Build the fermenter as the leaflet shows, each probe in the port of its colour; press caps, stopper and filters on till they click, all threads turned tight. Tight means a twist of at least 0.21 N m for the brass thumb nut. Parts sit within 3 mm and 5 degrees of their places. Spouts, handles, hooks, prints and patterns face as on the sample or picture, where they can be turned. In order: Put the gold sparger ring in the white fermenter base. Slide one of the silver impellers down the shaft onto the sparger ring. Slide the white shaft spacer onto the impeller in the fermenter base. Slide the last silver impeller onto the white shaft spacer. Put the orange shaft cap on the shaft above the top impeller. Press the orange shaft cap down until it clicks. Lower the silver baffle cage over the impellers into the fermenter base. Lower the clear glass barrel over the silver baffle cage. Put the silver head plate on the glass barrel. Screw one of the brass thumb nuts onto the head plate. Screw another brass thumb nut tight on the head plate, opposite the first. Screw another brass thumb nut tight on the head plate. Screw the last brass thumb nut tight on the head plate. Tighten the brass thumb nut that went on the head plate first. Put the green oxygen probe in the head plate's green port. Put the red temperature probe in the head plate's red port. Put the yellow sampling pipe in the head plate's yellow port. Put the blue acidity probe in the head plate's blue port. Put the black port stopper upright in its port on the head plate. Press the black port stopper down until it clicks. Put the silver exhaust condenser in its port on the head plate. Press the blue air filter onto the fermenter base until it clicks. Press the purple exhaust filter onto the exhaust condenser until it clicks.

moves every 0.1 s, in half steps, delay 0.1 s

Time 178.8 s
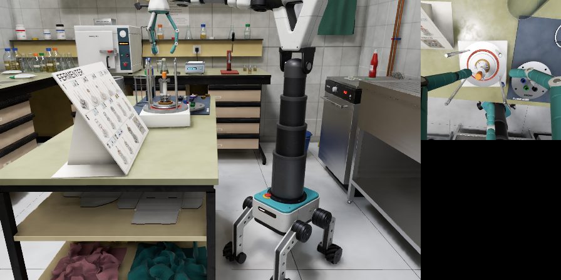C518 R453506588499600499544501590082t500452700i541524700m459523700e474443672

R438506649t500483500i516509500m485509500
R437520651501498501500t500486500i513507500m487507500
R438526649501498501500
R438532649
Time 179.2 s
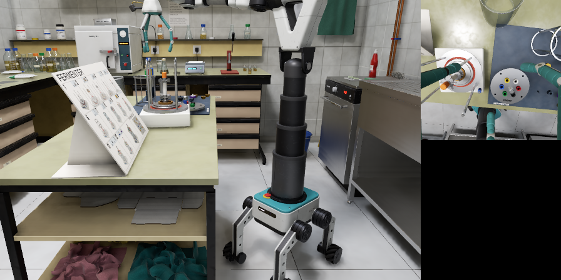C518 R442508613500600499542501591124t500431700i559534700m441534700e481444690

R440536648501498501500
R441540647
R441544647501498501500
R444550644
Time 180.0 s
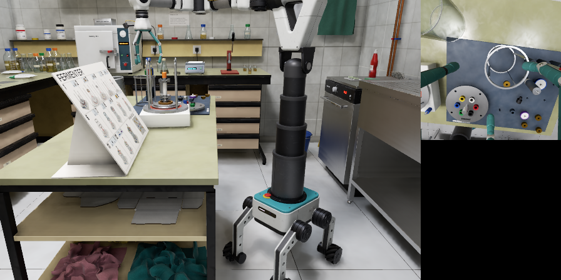C518 R423524659501600499541500591127t500430700i561535700m439535700e495450711

R486552540
R496530516
hold
hold
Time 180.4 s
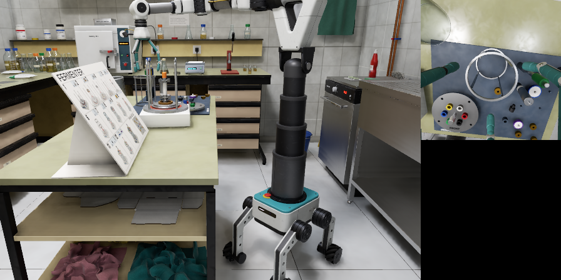C518 R420533666500600499541500591127t500430700i561535700m439535700e496451712

hold
hold
R506506500
R504518501501502501500
R504532501500504500500
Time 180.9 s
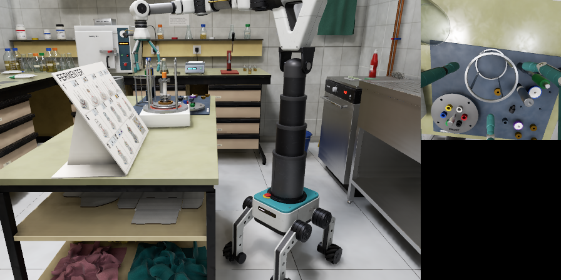C518 R420534666500600500541500591127t500430700i561535700m439535700e497451712

R504540501
R504536499
R504528499
R504514499
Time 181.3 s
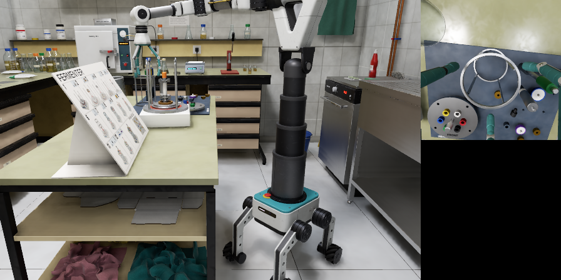C518 R420540666500600500542500591127t500430700i561535700m439535700e496452712

hold
hold
Rt500503500i499500500m501500500
Rt500505500i497499500m503499500
hold
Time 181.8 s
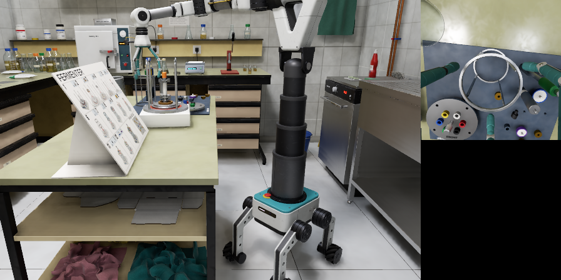C518 R420542666500600500542500591126t500431700i560535700m439535700e496452712

Rt500505500i497498500m503498500
Rt500505500i497498500m503498500
Rt500505500i497498500
Rt500505500i497498500m503498500
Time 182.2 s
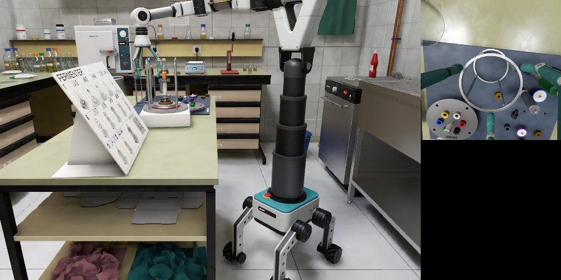C518 R420542666500600500542500591116t500438700i556533700m443533700e496452712

Rt500499500i497498500m503498500
Rt500499500i497498500m503498500
Ri501500500m504498500
hold
Rt500506500i493496500m507497500
Rt500514500i483491500m515492500
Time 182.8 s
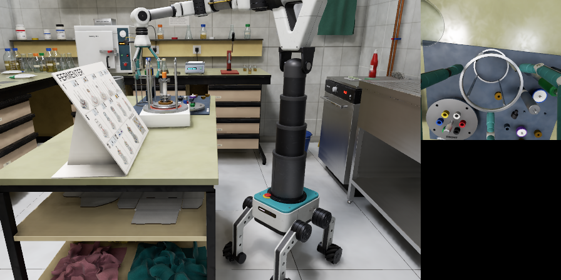C518 R420542666500600500542500591112t500438700i556532700m447530700e496452712

Rt500519499i476486498m522487498
Rm522487498
Rm522487498
hold
Ri478487499
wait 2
R504484499
R504464496
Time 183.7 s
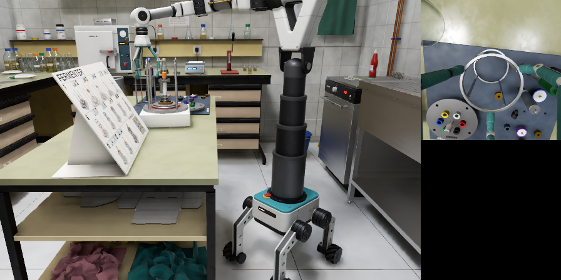C518 R420541666500600500542500591107t500441699i553531700m448530700e496452712

R507428490m523488499
R512394479
R521366462
R527354443
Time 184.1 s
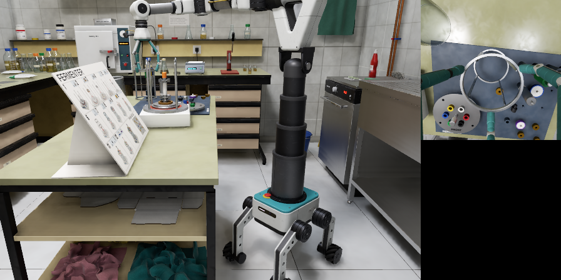C518 R421531664500600499542501591107t500441699i553531700m448530700e497451713

R536352423
R541358409
R548368396
R552376389
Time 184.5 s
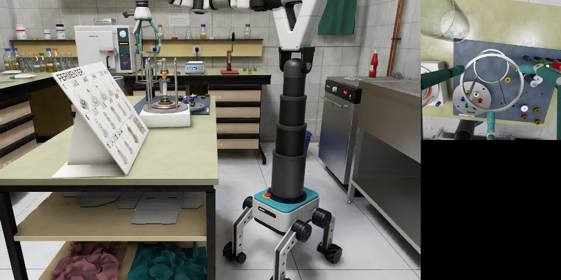C518 R426508652500600499542501591107t500441699i553531700m448530700e495449710

R555384380500502500500e461462443
R556390376e460456438
R558396372e457450427
R562402370
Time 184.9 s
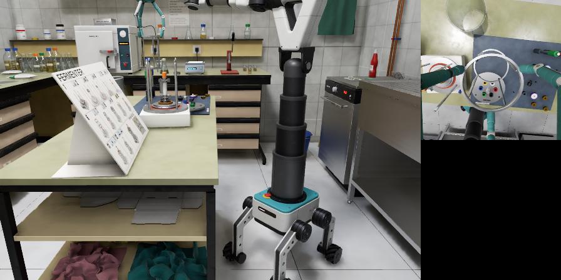C518 R434490633500600499543501590107t500441699i553531700m448530700e488444702

R563408366
R563414363
R563416361e466442400
R564422359e477424403
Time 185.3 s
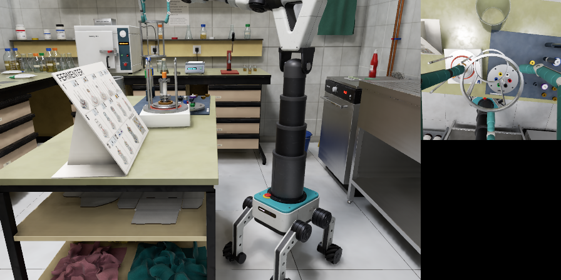C518 R443475611500600500543501590107t500441699i553531700m448530700e481436687

R566432358e486416400
R567452359e493420401
R559504373
R548558396
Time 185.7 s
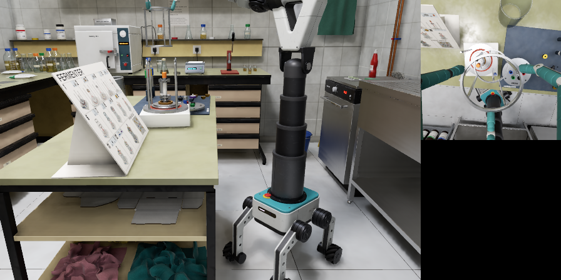C518 R453466588500600500543500590107t500441699i553531700m448530700e477424670

R532606433
R518628464
R508632489
R506626500e490552516
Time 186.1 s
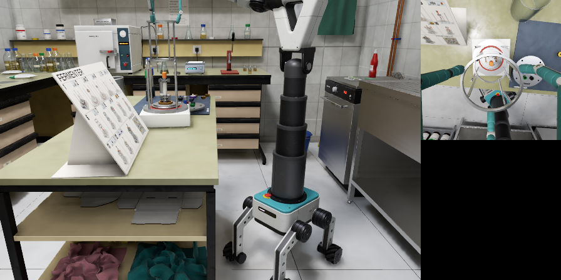C518 R457482576500600500543500590107t500441699i553531700m448530700e475425662

R506622500e493546516
R506618500e493550513
R504616499e493552510
R504610501e493556507
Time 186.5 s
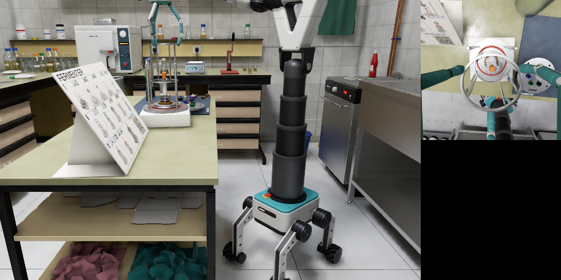C518 R457502577500600500543500590107t500441699i553531700m448530700e473433664

R503590500e496542507
R506566500
R504534499
R506514500i477487499m523489499
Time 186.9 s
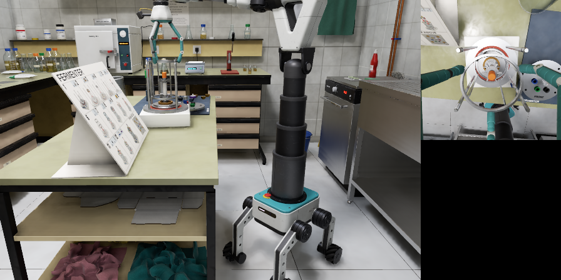C518 R457517577500600500543500590107t500441699i553531700m448530700e472440664

hold
hold
hold
R504504499
R504512499
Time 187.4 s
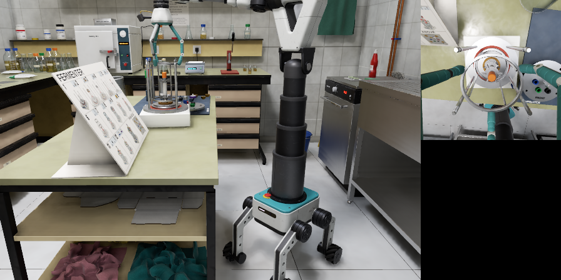C518 R458519577500600499543501590107t500442699i554531700m449531700e472441664

R503520500503500500500m522487498
R503522500
R503520500
R504514499
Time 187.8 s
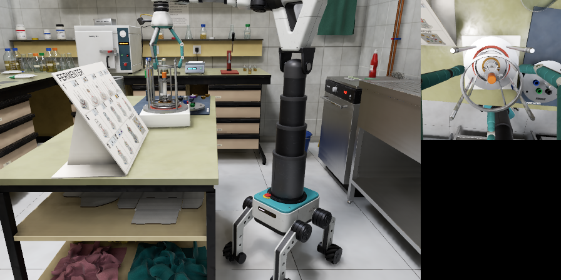C518 R458522577500600501543499590107t500442699i553531700m448530700e472442664

R503502500
R503494500
R503494500
R503502500
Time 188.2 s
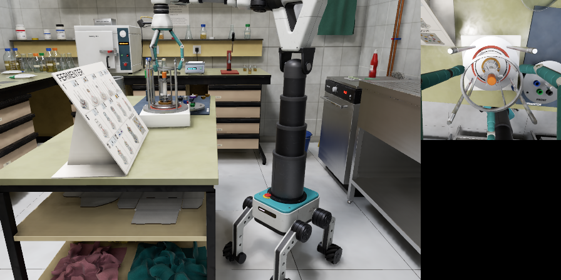C518 R458524577500600501543499590107t500442699i553531700m448530700e472443663

hold
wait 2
R504500499t500512500i482491499m517491499
Rt500504500i494497500m506497500
Rt500499500i501500500m499500500
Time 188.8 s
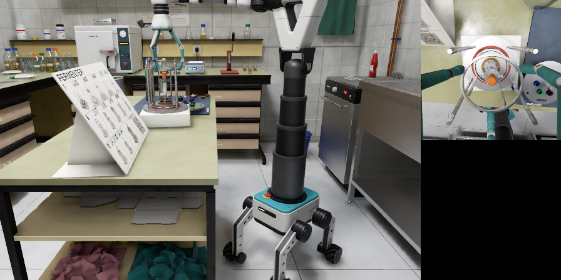C518 R458524577500600501543499590108t500442699i554532700m448531700e472443663

R503500500t500498500i501500500m499500500
Rt500498500i501500500m499501500
Rt500498500i502501500m498501500
Rt500493500i505503500m495503500
Rt500492500i506503500m494503500
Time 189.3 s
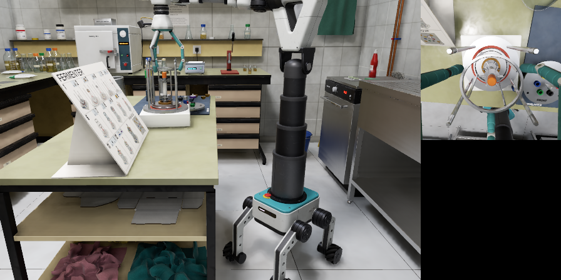C518 R458525577500600501543499590114t500438699i556533699m446532700e472443663

Rt500494500i503502500m496502500
Ri500499500
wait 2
R503484500
R503468500t500498500i502501500m498501500
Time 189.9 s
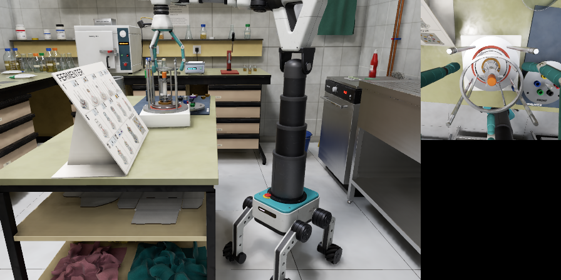C518 R458524577500600501543499590124t500431699i560534699m441535700e472443663

R504438499t500492500i507504500m493504500
R501414501t500490500i509505500m491505500
R485408510
R461418523i503502500
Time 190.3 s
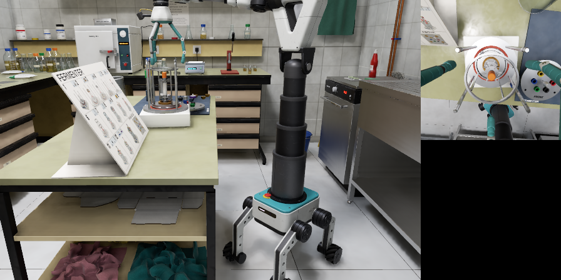C518 R457515577500600500543500590142t500423699i567538700m433539700e472441664

R424452541499502501500e507486530
R395482557
R375508568499502504500
R367520571
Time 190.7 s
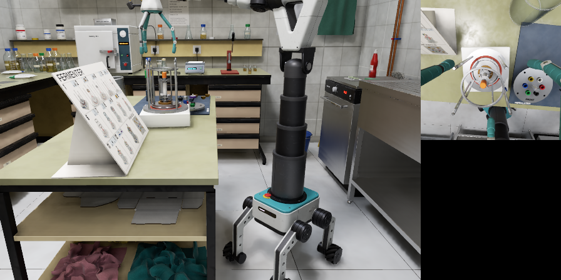C518 R445507583500600500544500590145t500421699i569540700m432540700e473438667

R365528573
R365532573499502504500
R367534571
R369538571
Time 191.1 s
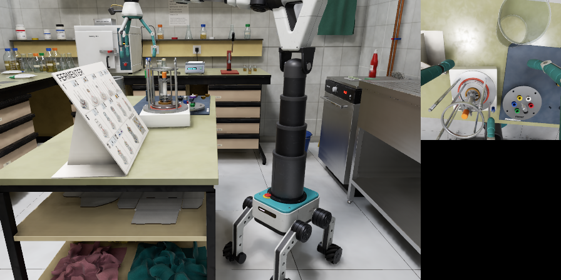C518 R422512595499600499544501590145t500421699i569540700m432540700e474440670

R371544570500502506500
R375552568
R388558561
R409562551499500504500
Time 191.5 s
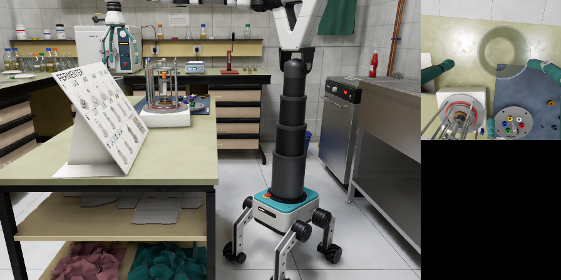C518 R401520606498600499545502589145t500421699i569540700m432540700e472444666

R440556533
R468546519
R490526507
R500512503
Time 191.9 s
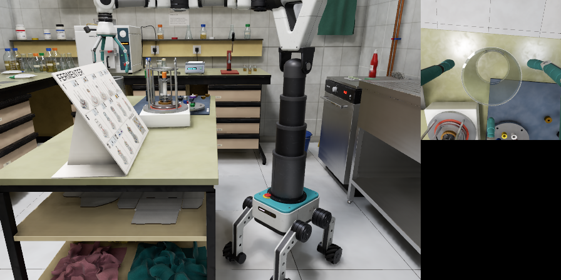C518 R390530612497600498545503589145t500421699i569540700m432540700e471450659

hold
hold
hold
R506510500501500501500
R507524498
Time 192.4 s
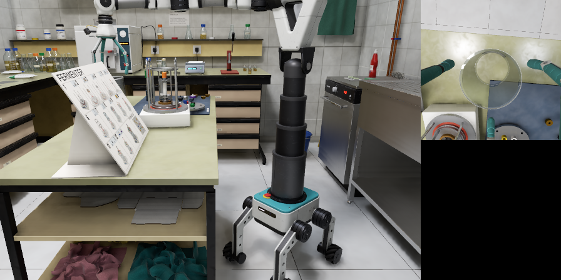C518 R390531612496600498545504589145t500421699i569540700m432540700e471451659

R508542500503498500500
R507552498
R507548498
R506536497500500500500
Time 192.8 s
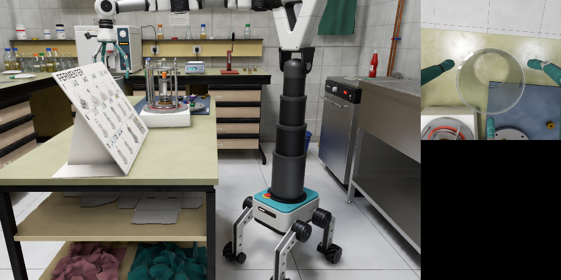C518 R390537612496600499544503590145t500421699i569540700m432540700e471453658

R506520500
hold
hold
Rt500504500i498499500m502499500
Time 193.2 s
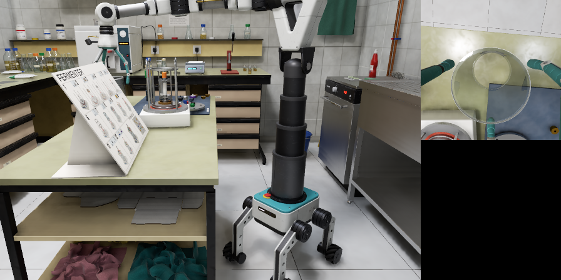C518 R390542612496600499544503590145t500421699i569540700m432540700e471456657

Rt500506500i496498500m504498500
Rt500506500
Rt500506500i496498500m504498500
Rt500506500i496498500m504497500
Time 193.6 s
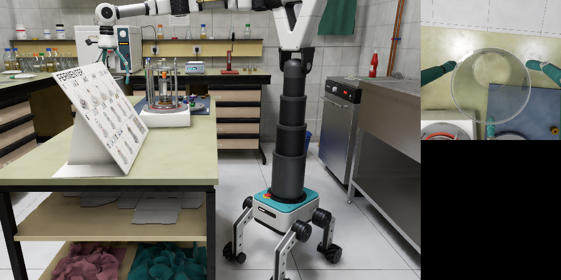C518 R390542612496600499544503590137t500427699i566538700m435538700e471456657

Rt500506500i496498500
Rt500501500i496497500m504497500
Ri496497500m504498500
Ri499500500m504498500
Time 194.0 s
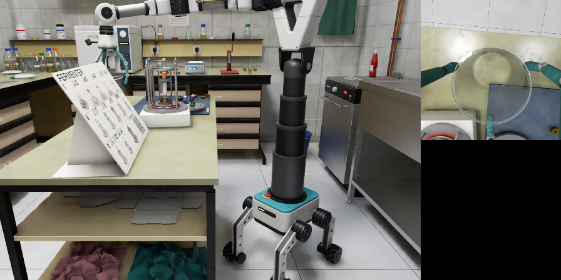C518 R390542612496600499544503590128t500429699i562535699m440535700e471456657

Ri500501500m504498500
Rt500509501i491496501m508496501
Rt500524501i471483500m526485500
Rt500539498i453473495m543475495
R506496500t500544497i448470492m548472492
Ri448469492m548471492
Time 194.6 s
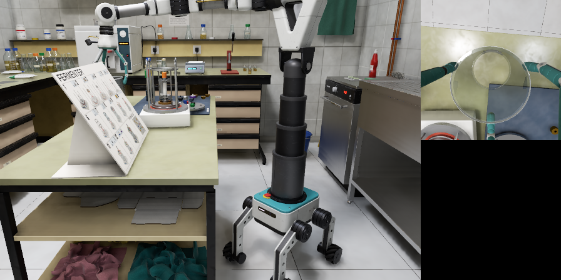C518 R390542612496600499544503590123t500430699i560535700m444533700e471456657

Ri449467492
Rt500541498
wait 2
R507484501
R507466501
R507432501
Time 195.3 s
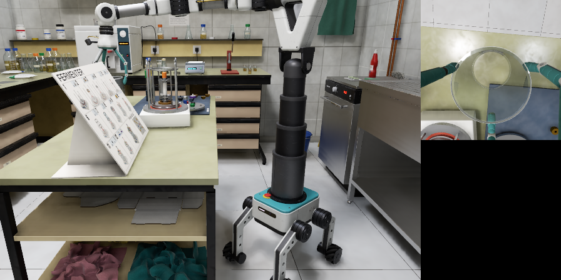C518 R390542612496600499544503590122t500431699i560535700m444534700e471456657

R508398497i450467493m547469492
R513368493e500444503
R518360493e503440503
R521356493i449466492e503438500
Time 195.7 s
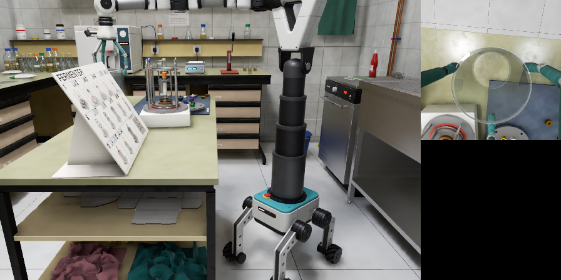C518 R390530612496600499544503590122t500432699i560535700m444534700e471450660

R527362490e504444499
R531364485e507446498
R537366483i450466493e507448496
R545368480e510448498
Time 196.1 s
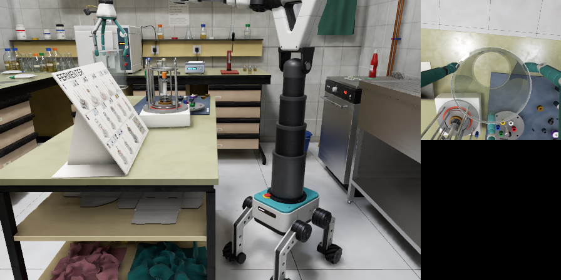C518 R393509610496600499544503590122t500432699i560535700m444534700e472440661

R552372475500500500500
R562376471
R570384468500500503500
R580394464
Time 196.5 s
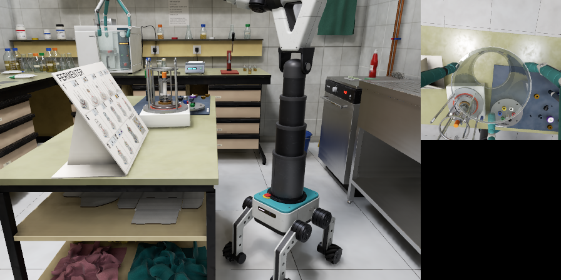C518 R400489607495600499544503590122t500432699i560535700m444534700e474431663

R589404458
R598414453
R604426448500498503500
R611440446
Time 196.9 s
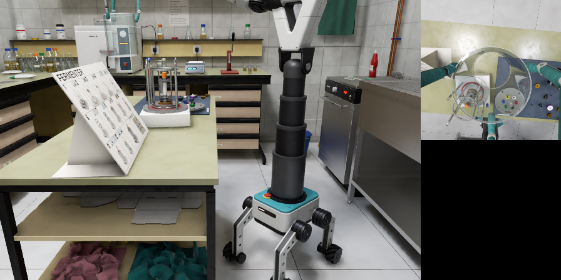C518 R413474600494600499544504590122t500432699i560535700m444534700e476425665

R615454445
R619466443499500501500
R621478442i451465492m547468492e503488497
R621488442500500503500e501488493
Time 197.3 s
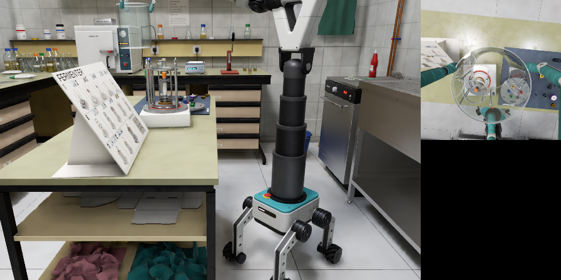C518 R430466591492600499543504590122t500432699i560535700m444534700e477422666

R621498442e500490489
R612514445e498496487
R603530449500498500500
R573538465
